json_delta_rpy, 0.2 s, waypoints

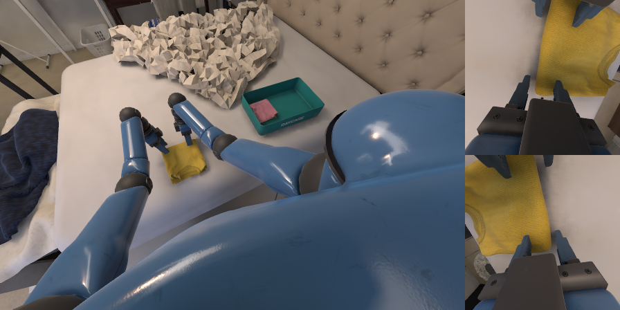R 616 -30 42, -20 10 -97, 98 -7 -21, 50. L 624 97 42, -21 -21 -95, -98 3 21, 50. Base. Camera 88 -29 740, 42 -22 -88, -45 -89 0

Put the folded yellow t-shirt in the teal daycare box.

{"right": {"position": {"x": -0.1, "y": -0.1, "z": -9.0}, "rotation": {"roll": 0.0, "pitch": -0.2, "yaw": 0.0}}, "left": {"position": {"x": -0.1, "y": 0.1, "z": -9.0}, "rotation": {"roll": 0.0, "pitch": -0.2, "yaw": 0.0}}}
